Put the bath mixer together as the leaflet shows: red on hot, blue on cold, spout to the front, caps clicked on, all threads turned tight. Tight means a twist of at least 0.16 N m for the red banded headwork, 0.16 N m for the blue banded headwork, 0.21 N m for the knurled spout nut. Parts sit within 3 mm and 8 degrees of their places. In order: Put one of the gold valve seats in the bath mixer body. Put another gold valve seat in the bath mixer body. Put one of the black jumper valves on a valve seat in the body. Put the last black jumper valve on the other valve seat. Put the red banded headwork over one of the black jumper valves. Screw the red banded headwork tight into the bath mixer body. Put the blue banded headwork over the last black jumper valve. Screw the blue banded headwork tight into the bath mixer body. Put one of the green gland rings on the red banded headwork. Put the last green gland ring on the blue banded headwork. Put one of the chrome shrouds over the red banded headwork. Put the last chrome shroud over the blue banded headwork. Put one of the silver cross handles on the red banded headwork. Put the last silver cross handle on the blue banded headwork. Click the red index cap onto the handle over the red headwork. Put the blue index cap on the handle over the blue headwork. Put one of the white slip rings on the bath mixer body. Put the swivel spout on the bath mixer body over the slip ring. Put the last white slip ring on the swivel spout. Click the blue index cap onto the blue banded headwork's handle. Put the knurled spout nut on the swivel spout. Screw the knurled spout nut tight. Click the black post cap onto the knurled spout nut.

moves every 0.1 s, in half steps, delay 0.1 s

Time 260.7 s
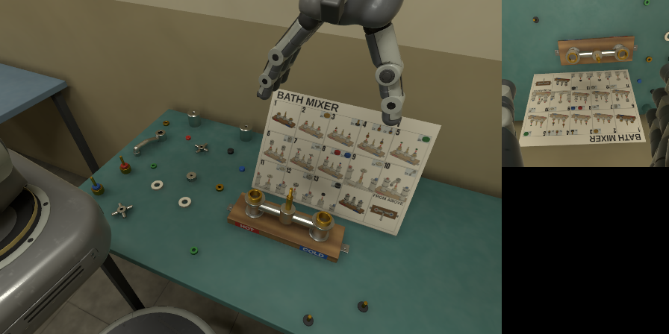C544 R530554344500600500413500549152t500408676i530590678m500590678r470590678e449453297

hold
B496500500
B489500500
B485500500
B489500500
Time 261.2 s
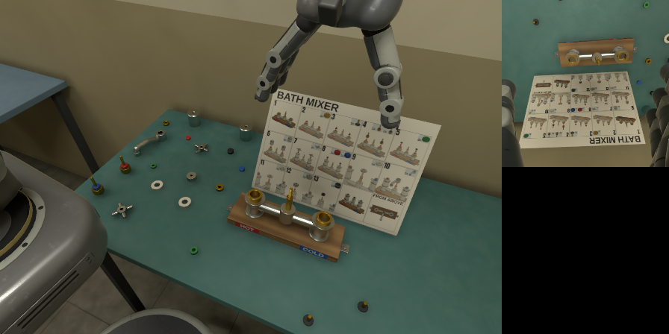C544 R528554341500600500413500549152t500408676i530590678m500590678r470590678e447453294

hold
hold
hold
hold
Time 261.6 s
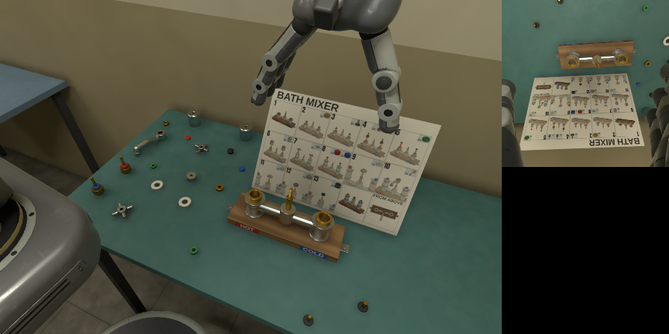C544 R528554340500600500413500549152t500408676i530590678m500590678r470590678e446453293

hold
hold
hold
Ri500504499r500504499
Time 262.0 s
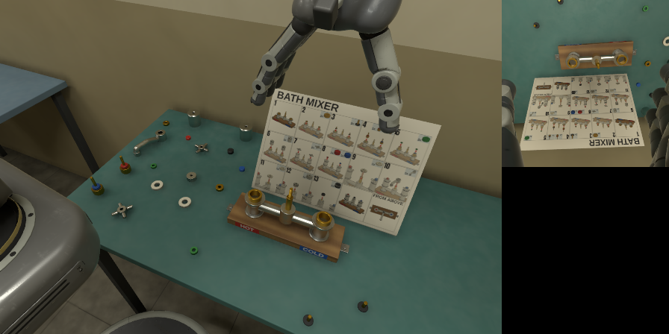C544 R528554340500600500413500549152t500408676i530590678m500590678r470590678e446453293

Ri500514494r500514494
Ri500522488r500522488
Ri500521488r500521488
Ri500516489r500516489
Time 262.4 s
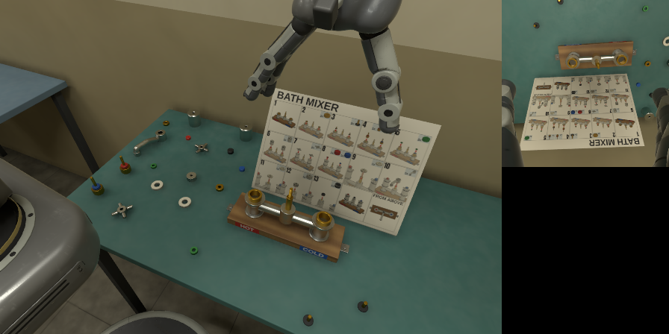C544 R527554340500600500413500549152t500407676i530610669m500590678r470610669e446453293

Ri500513490r500513490
Ri500509492r500509492
Ri500511491r500511491
Rt500502500i500507494m500499500r500507494
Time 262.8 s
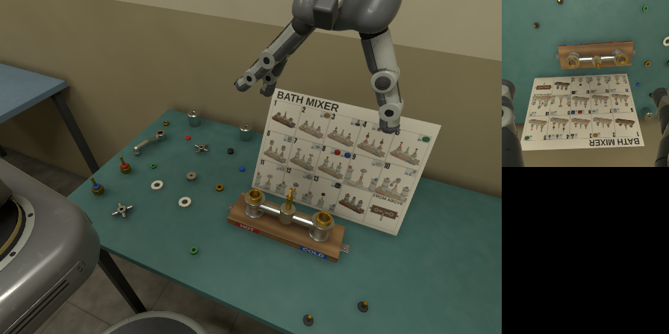C544 R527554340500600500413500549152t500407676i530621661m500590678r470621661e446453293

R500496500t500510500m500490500
R499492502t500512500m500488500
R496490505500502500500t500511499m500489499
R492490510500506500500t500509499m500490499
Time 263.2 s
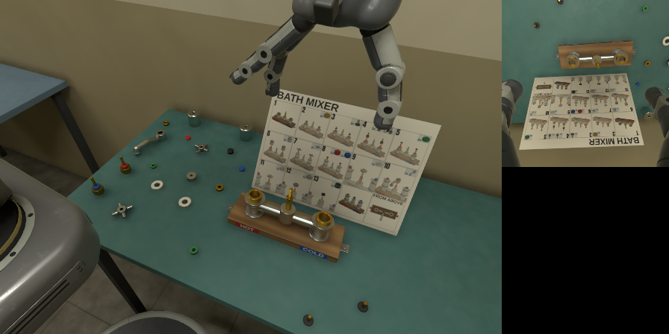C544 R527552340500600500413500550136t500419676i530625657m500578678r470625657e446453293

R488496514500508500500t500507500m500489500
R482506517500510500500t500507500m500488500
R477518519500514500500t500507500m500488500
R474528522502516501500t500507500m500488500
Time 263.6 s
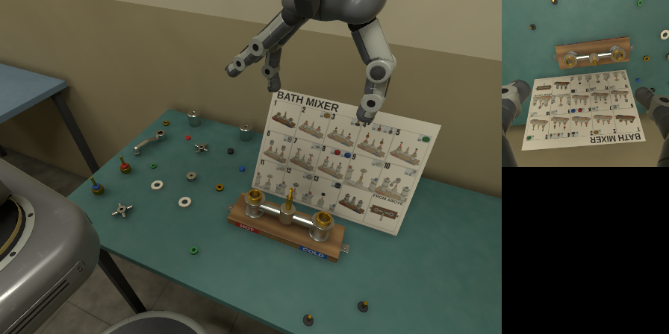C544 R523553344500600500418500557114t500427676i530625657m500565678r470625657e444452294

R471536523501518503500t500507500m500488500
R469542522501520503500t500508500m500488500
R469546522502520501500t500509500m500488499
R468548521500520500500t500509499m500488493
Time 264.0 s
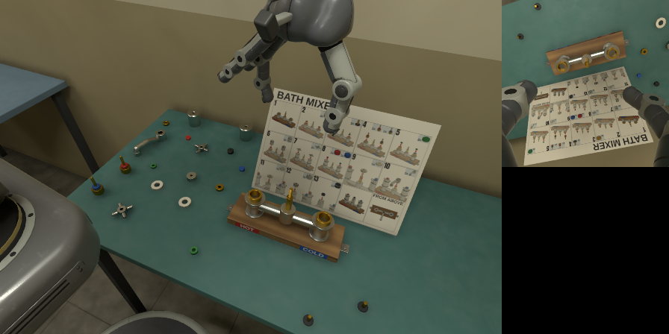C544 R517563349499600501427499569092t500435676i530625657m500550678r470625657e445453296

R470550520500520500500t500510500m500488488
R473550519502518501500t500510500m500487484
R473550519502518501500t500510500m500489488
R471552518503520499500t500509499m500491494
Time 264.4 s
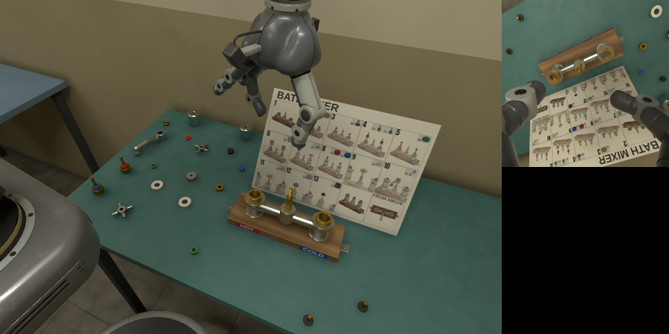C544 R511573353499600501437499578068t500444676i530625657m500535664r470625657e447453297

R471552518503520499500t500511492m500497498
R472552517502520501500t500512487m500497499
R474552517502520501500t500512484
R475552518502520501500t500512488m500499500
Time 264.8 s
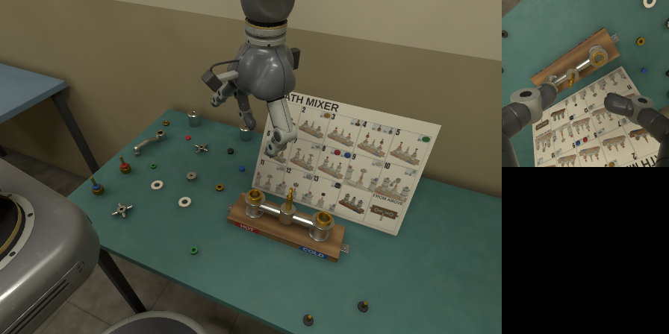C544 R504586358499600502453498588046t500460665i530625657m500529660r470625657e452455300

R474552517502520501500t500509494
R474552517503520499500t500502503i500498502m500491497r500498502
R475552518503520499500t500495504i500499500m500499500r500499500
R477552519500520500500t500499499m500501500
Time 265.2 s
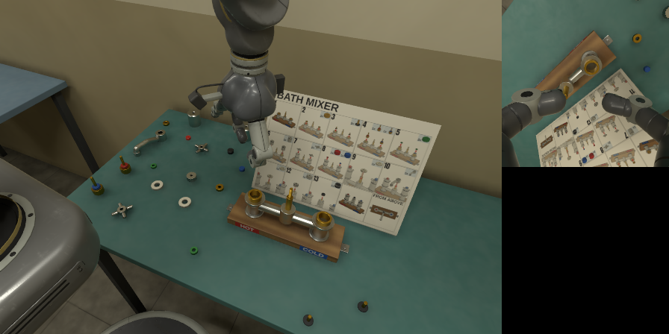C544 R499598362499600503468497595035t500466661i530624658m500524659r470624658e458458304

R475552520500520500500t500501497i500501499r500501499e531518525
R475552520503522499500t500503497
R477552519503522499500t500503499
R477550519502522501500t500503499i500504496r500504496
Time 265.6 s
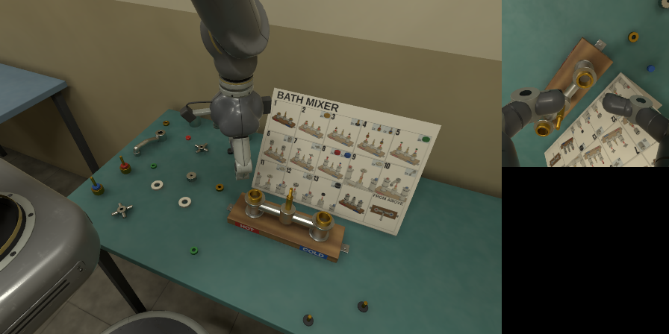C544 R494609366499600504482496598038t500467658i530622660m500528660r470622660e463461309

R477552521502524501500
R478552521503524499500
R478550521503522499500i500504496r500504496
R479550524501524498500
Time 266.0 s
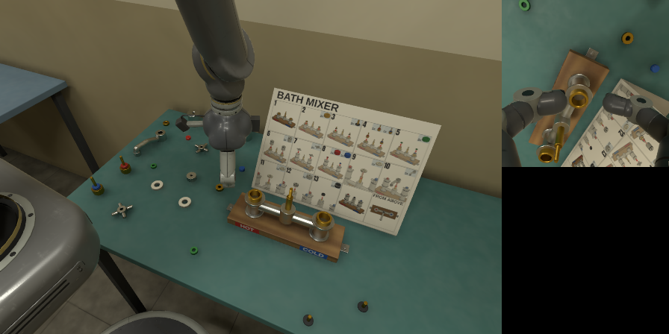C544 R488622371500600505503495600036t500469658i530621660m500528660r470621660e468468322

R481550525501526498500
R481548525503524499500
R481548525503524499500
R482548527503526499500
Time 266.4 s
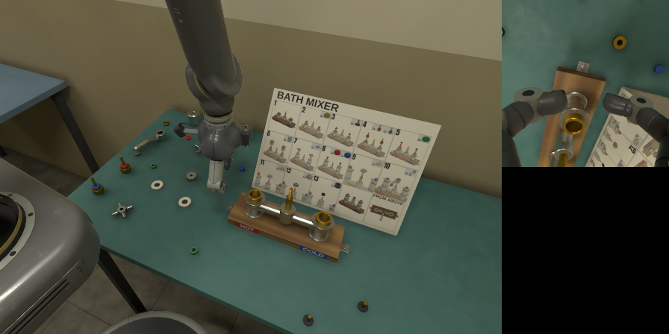C544 R484633377501600505522495597036t500469658i530621660m500528660r470621660e468474335

R485546531503528499500
R485544531501528498500
R487542532501528498500
R489540532503528499500
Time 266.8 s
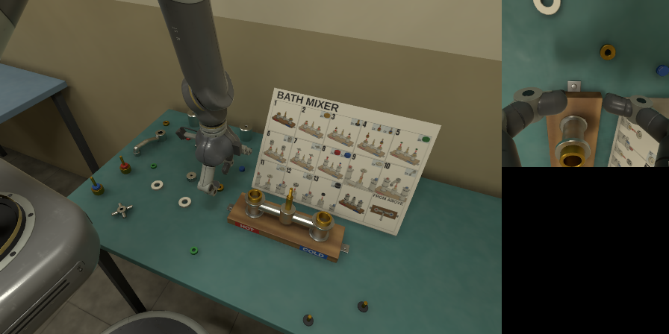C544 R481644384503600506544494590036t500469658i530621660m500528660r470621660e465482349

R494534532503526499500
R497528529501524498500
R498522525501518498500
R499518519503514499500
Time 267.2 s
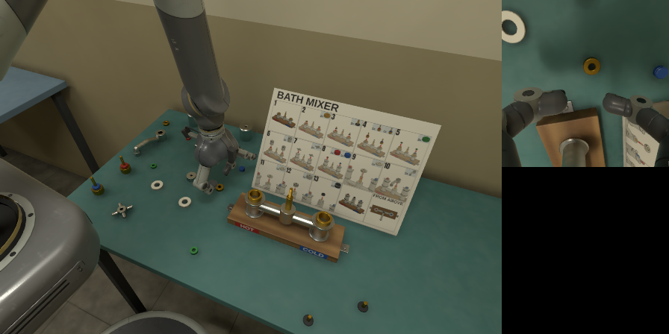C544 R480650390504600505559493580036t500469658i530621660m500528660r470621660e462488357

R501514513503510499500
R500510506
R500506504500502500500
hold
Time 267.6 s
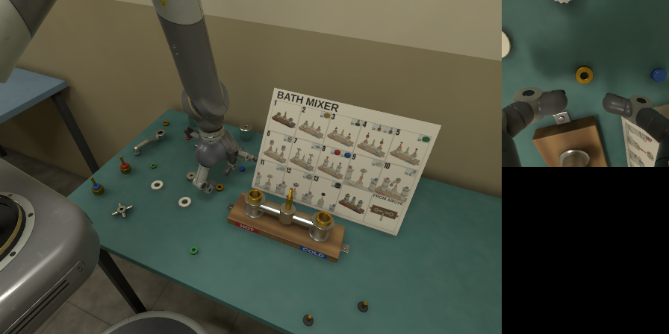C544 R480653392505600506563492577036t500469658i530621660m500528660r470621660e462490359

hold
hold
hold
R498506499
R497512501
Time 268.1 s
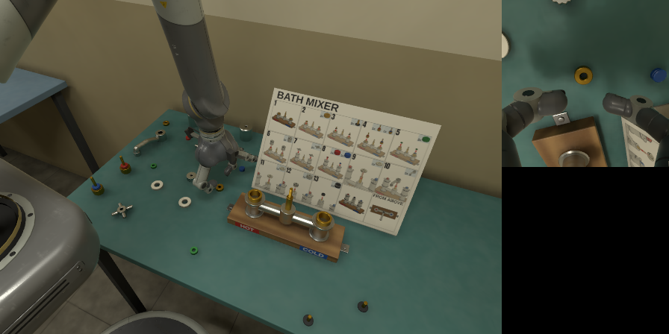C544 R480653392505600506563492577036t500469658i530621660m500528660r470621660e462491360

R496522505
R494530509
R497532507
R498530506
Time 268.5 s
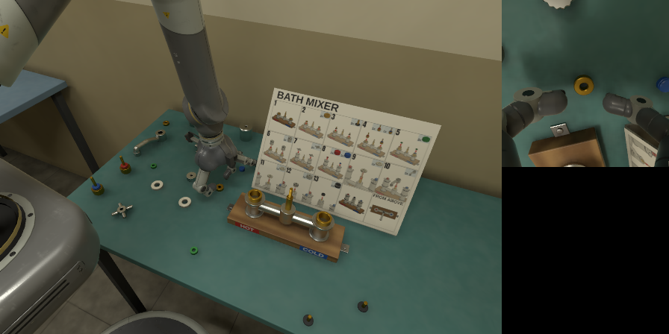C544 R479659394505600506563492577036t500469658i530621660m500528660r470621660e462496364

R497522503
R497514501
R500506500
hold
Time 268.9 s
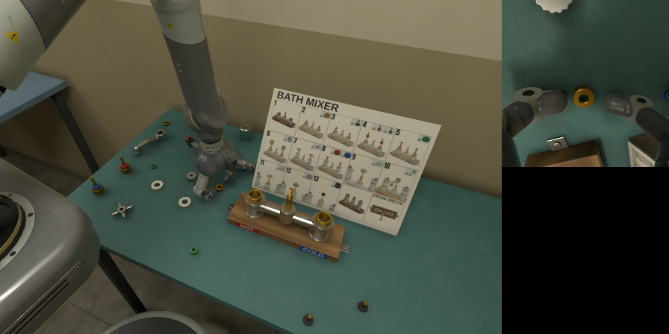C544 R479663394505600506563492577036t500469658i530621660m500528660r470621660e463499366

hold
Rt500504500i500503497m500496500r500503497
Rt500505500
Rm500496500
Rt500504500i500504496m500496500r500504496
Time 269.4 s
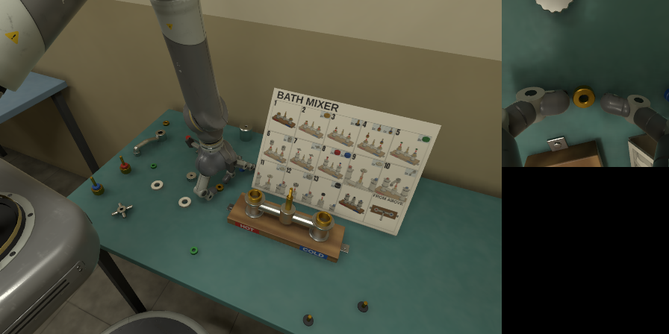C544 R479663394505600506563492577029t500473658i530620661m500525660r470620661e463499366

Rm500496500
Rt500503500m500496500
Rt500503500m500496501
Rt500504500m500496501
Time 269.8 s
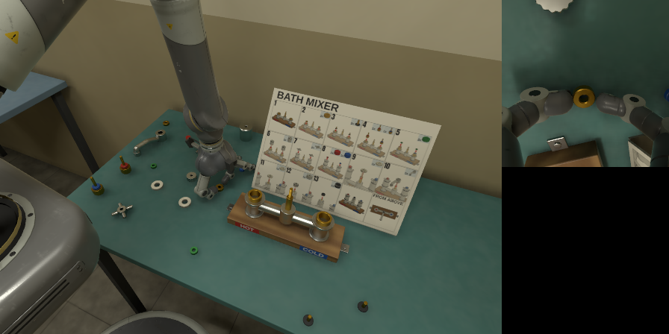C544 R479663394505600506563492577022t500475658i530620661m500521660r470620661e463499366

Rt500504500m500495501
Rt500501500m500498500
Rt500501499i500504496m500496498r500504496
Rt500502498i500501499m500495497r500501499
Rt500503498i500499500m500494497r500499500
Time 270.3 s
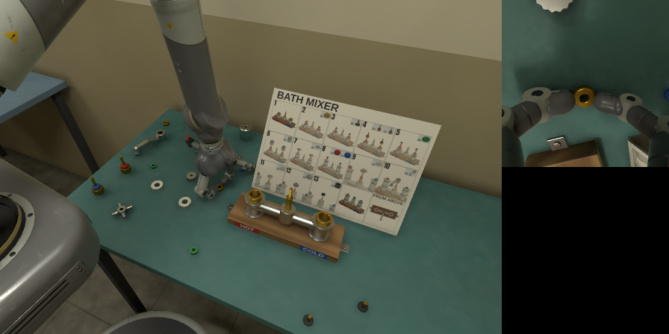C544 R479663394505600506563492577017t500477658i530620662m500518660r470619662e463499366

Ri500499501r500499501
hold
Rt500504498i500500499m500494497r500500499
Ri500498501m500493497r500498501
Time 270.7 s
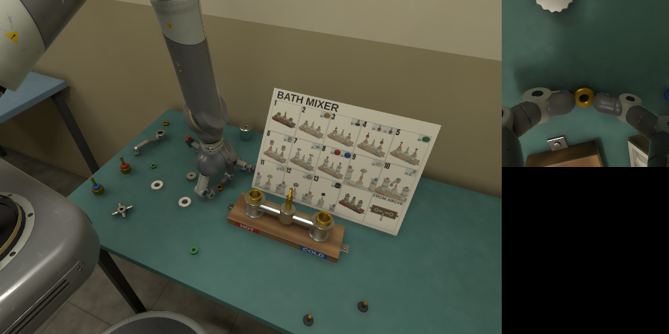C544 R479663394505600506563492577017t500478658i530617664m500518660r470617664e463499366

R500500500t500505498i500497502m500492497r500497502
R500494500i500492505m500491496r500492505
R500488500
R500482500t500507497i500492505m500489495r500492505
